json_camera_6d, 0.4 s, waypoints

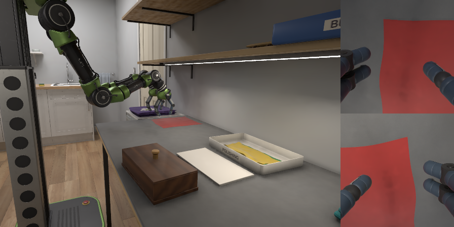R -36 -3 1316, 1 98 21, -93 9 -37, 59, tips 0 -39 145, 12 38 147, -12 38 147. L -104 -37 1475, 0 98 20, 92 -8 37, 60, tips 0 39 145, 12 -38 147, -12 -38 147. Base. Camera 1147, 1 -98 -20
{"right": {"position": [-0.036, -0.003, 1.316], "rotation": [0.378, 0.188, -0.906, -0.926, 0.085, -0.369], "gripper": 0.059, "thumb": [0.000, -0.039, 0.145], "index": [0.012, 0.038, 0.147], "middle": [-0.012, 0.038, 0.147]}, "left": {"position": [-0.104, -0.037, 1.475], "rotation": [-0.382, -0.186, 0.905, 0.924, -0.081, 0.374], "gripper": 0.060, "thumb": [0.000, 0.039, 0.145], "index": [0.012, -0.038, 0.147], "middle": [-0.012, -0.038, 0.147]}, "base": [0.000, 0.000, 0.000]}

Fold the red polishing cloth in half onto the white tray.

{"right": {"position": [0.062, 0.019, 1.374], "rotation": [0.396, 0.185, -0.899, -0.918, 0.063, -0.392], "gripper": 0.064, "thumb": [0.000, -0.041, 0.145], "index": [0.012, 0.040, 0.147], "middle": [-0.012, 0.040, 0.147]}, "left": {"position": [-0.008, -0.014, 1.533], "rotation": [-0.398, -0.185, 0.898, 0.917, -0.057, 0.394], "gripper": 0.064, "thumb": [0.000, 0.041, 0.145], "index": [0.012, -0.040, 0.147], "middle": [-0.012, -0.040, 0.147]}, "base": [0.000, 0.000, 0.000]}
